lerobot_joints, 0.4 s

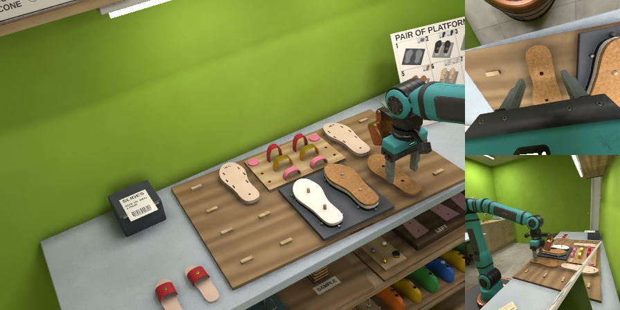R joints 15 -12 120 0 71 2, 503 -116 877, 0 0 -100, 29 96 0, 72. Camera 15 870 1746, 62 -53 -58, -71 -69 -13
{"j1.pos": 14.8, "j2.pos": -12.1, "j3.pos": 120.4, "j4.pos": 0.2, "j5.pos": 71.5, "j6.pos": 2.1, "grip.pos": 66}

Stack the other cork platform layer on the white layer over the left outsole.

{"j1.pos": 14.8, "j2.pos": -11.8, "j3.pos": 121.8, "j4.pos": 0.2, "j5.pos": 69.7, "j6.pos": 2.1, "grip.pos": 66}
